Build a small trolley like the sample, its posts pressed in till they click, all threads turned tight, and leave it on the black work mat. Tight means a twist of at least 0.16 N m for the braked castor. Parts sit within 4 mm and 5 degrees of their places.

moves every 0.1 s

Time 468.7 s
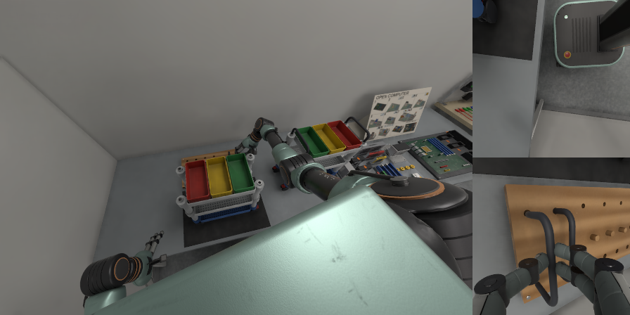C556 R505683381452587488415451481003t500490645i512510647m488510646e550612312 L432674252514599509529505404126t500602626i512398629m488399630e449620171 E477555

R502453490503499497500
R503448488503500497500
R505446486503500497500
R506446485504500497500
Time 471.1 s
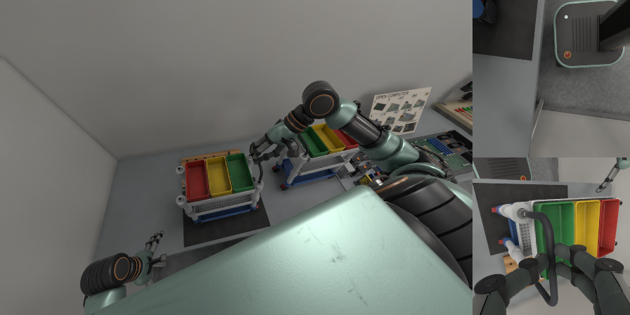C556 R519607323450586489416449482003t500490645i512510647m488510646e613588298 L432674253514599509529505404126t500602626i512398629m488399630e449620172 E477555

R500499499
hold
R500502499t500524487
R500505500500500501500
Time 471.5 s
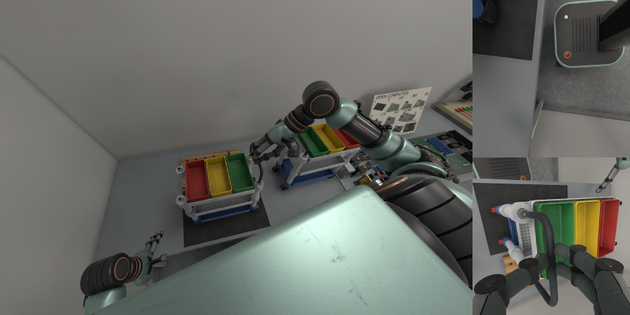C556 R519607323450586489416448482003t500490645i512510647m488510646e614588297 L432674253514599509529505404126t500602626i512398629m488399630e449620172 E477555

R500507500
R500506499
R499504499
R499501499
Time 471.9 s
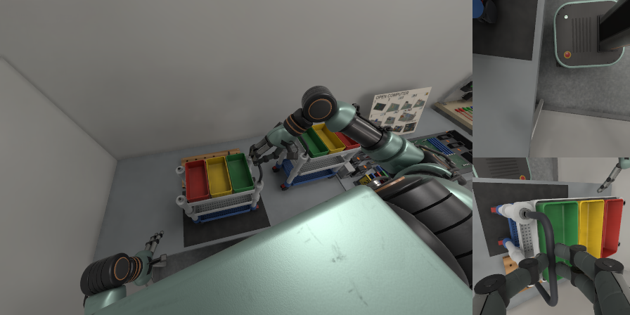C556 R519610323449585488417448482003t500490645i512510647m488510646e614588296 L432674253514599509529505404126t500602626i512398629m488399630e449620172 E477555

hold
hold
hold
R500501499
R500503499
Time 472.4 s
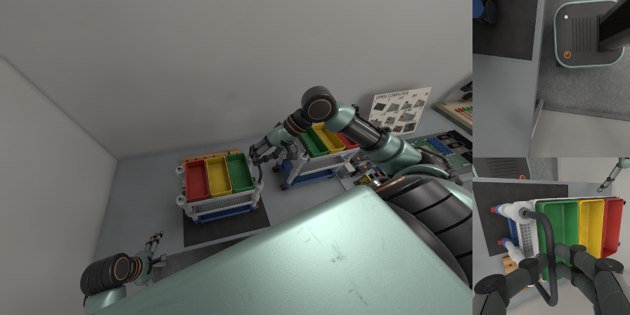C556 R519610323449585489417448482003t500490645i512510647m488510646e614588296 L432674253514599509529505404126t500602626i512398629m488399630e449620172 E477555

R500505498
R500505498
R500505499
R499506499
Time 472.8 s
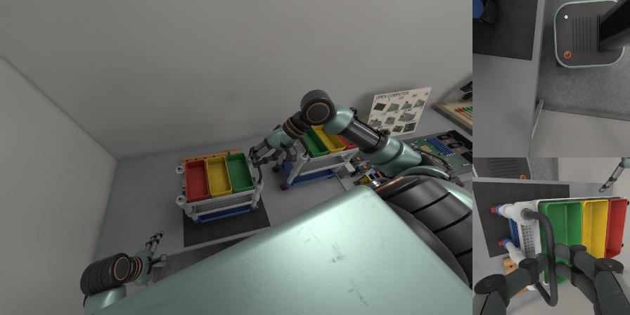C556 R519613323449585488417448482003t500490645i512510647m488510646e614589295 L432674253514599509529505404126t500602626i512398629m488399630e449620172 E477555

R499506499
R499505499
R500504499500501500500
R500504499
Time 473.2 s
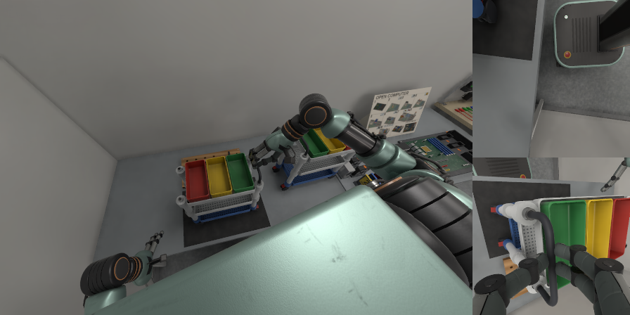C556 R519615323449585489417448483003t500490645i512510647m488510646e614591293 L432674253514599509529505404126t500602626i512398629m488399630e449620172 E477555

R500503498
hold
R500499499
hold
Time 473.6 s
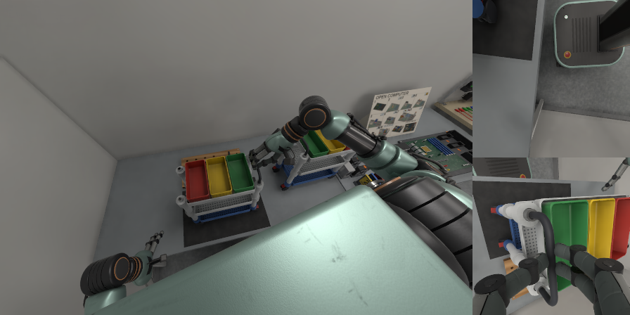C556 R519616323449585489417448483003t500490645i512510647m488510646e614591293 L432674253514599509529505404126t500602626i512398629m488399630e449620172 E477555

Rt500519490i500482492m500484492
Rt500508497i500493498m500494498
Rt500499500i500501500m500501500
Rt500498500i500502500m500502500
Rt500497500i500503500m500503500
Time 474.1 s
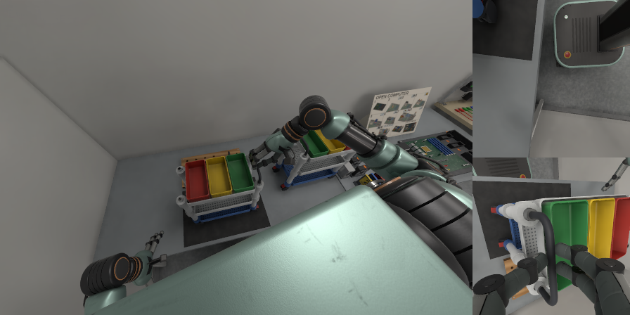C556 R519616323449585489417448483008t500487645i512512647m488513646e614591293 L432674253514599509529505404126t500602626i512398629m488399630e449620172 E477555

Rt500496500i500504500m500504500
Rt500491500i500510499m500509500
Ri500508499m500507500
hold
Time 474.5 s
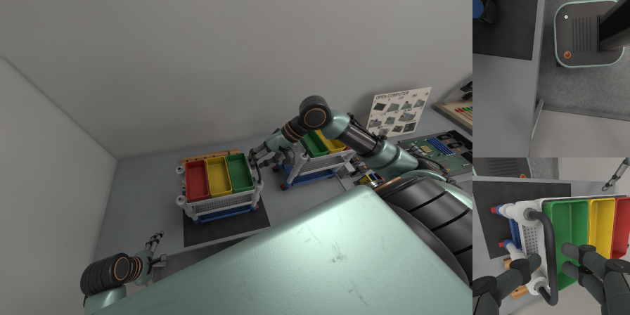C556 R519616323449585489417448483023t500479645i512520647m488520646e614591293 L432674253514599509529505404126t500602626i512398629m488399630e449620172 E477555

Ri500502500
hold
hold
R500499500
R502492506
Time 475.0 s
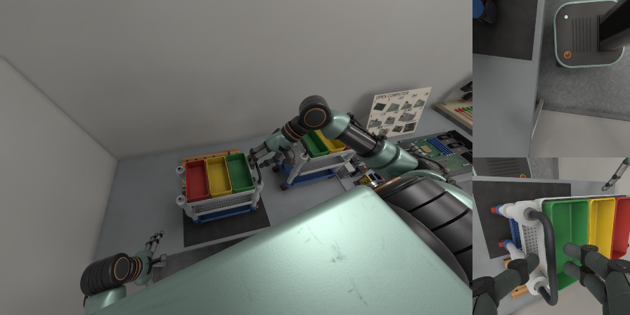C556 R519616324449585489417448483026t500478645i512521647m488521646e614591293 L432674253514599509529505404126t500602626i512398629m488399630e449620172 E477555

R506485514t500498500i500502500m500502500
R511481527501499499500
R515483538502499499500
R516490546504499499500
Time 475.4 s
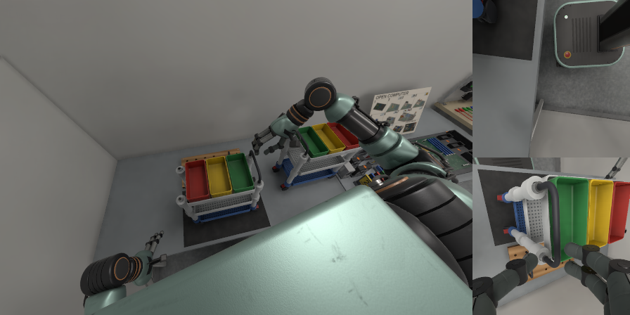C556 R524609336450586490416449481029t500476645i512523647m488522646e613588298 L432674253514599509529505404126t500602626i512398629m488399630e449620172 E477555

R516500551505499499500
R507516547506499499500
R496530542507500498500
R484540533507501497500
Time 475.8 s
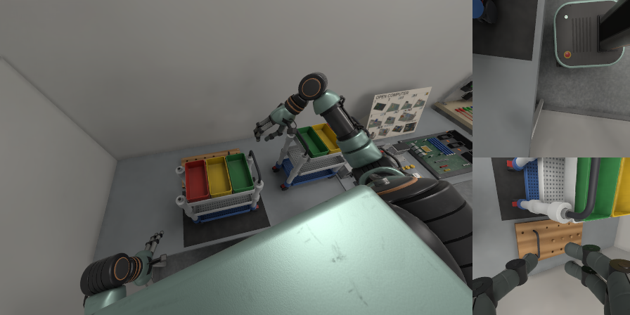C556 R525617355451587496416451476029t500476645i512523647m488523646e600601302 L432674253514599509529505404126t500602626i512398629m488399630e448620172 E477555

R475542525506502497500
R471544521504502496500
R470544519503502496500
R471546519501501497500
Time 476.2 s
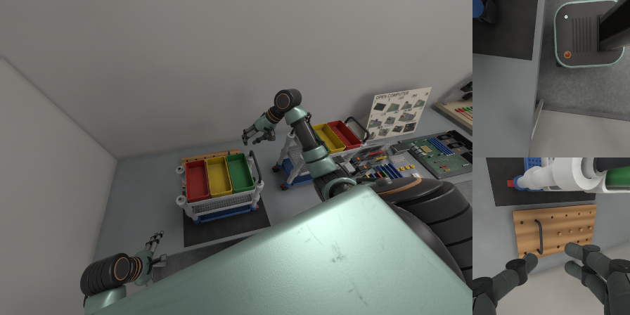C556 R514636365455589501413456476029t500476645i512523647m488523646e576616301 L432674253514599509529505404126t500602626i512398629m488399630e449620172 E477555

R474548521499500498500
R479549521497500499500
R483549519497500500500
R485552518496500501500
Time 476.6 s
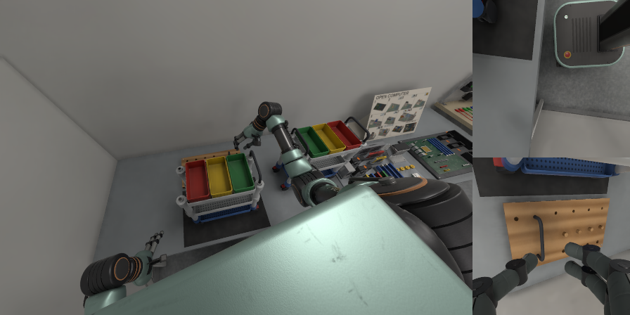C556 R507653372455589496413456477029t500476645i512523647m488523646e560619302 L432674253514599509529505404126t500602626i512398629m488399630e449620172 E477555

R486552516496500502500
R486551513496500503500
R486546510497500503500
R489537507498500502500
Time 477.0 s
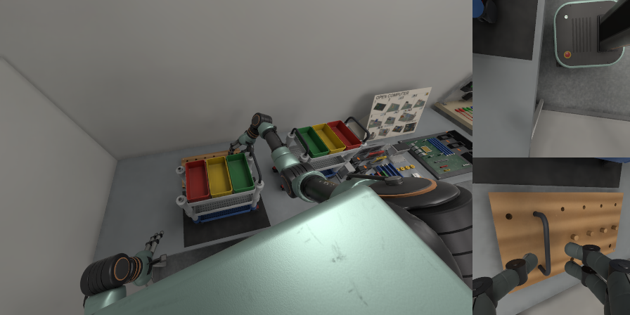C556 R500676378452587490415451480029t500476645i512523647m488523646e551616307 L432674253514599509529505404126t500602626i512398629m488399630e449620171 E477555

R491528504498501501500
R496515501499501500500
hold
hold
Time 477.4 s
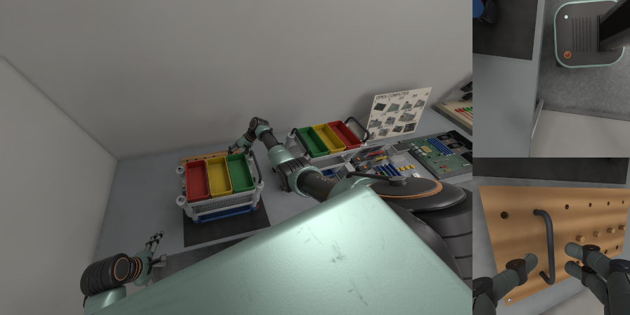C556 R498682379451587489415450481029t500476645i512523647m488523646e547613311 L432674252514599509529505404126t500602626i512398629m488399630e449620171 E477555

R501499499
hold
R499502500
R495507499
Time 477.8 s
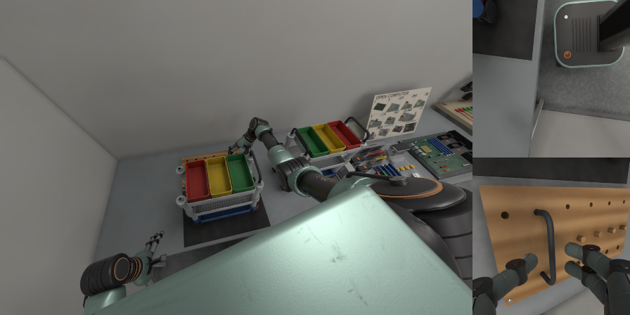C556 R498683379451587489415450481029t500476645i512523647m488523646e547613311 L432674253514599509529505404126t500602626i512398629m488399630e449620171 E477555

R492511497499500500500
R492514496
R493514498
R493513498500499499500
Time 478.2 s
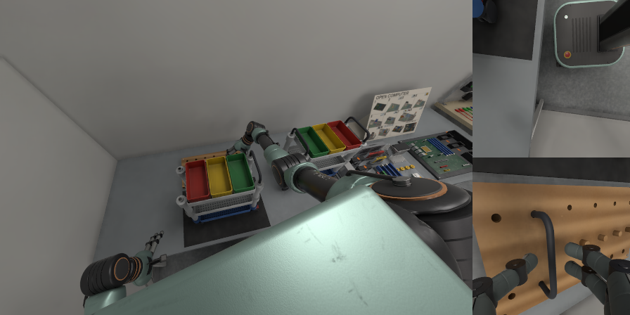C556 R495689379451587488415450482029t500476645i512523647m488523646e543610313 L432674253514599509529505404126t500602626i512398629m488399630e449620171 E477555

R494508498
R497503498
hold
R501499499
Rt500505500i500495500m500495500
